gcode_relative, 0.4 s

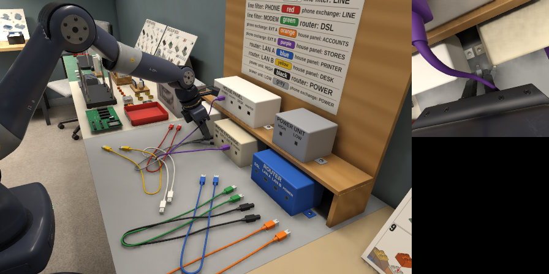R 679 139 30, 37 -3 -93, -7 -100 0, 18. Base. Camera 299 -643 486, 39 79 -48, 90 -44 1

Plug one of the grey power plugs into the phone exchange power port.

G91 G1 X-0.3 Y-0.5 Z-8.8
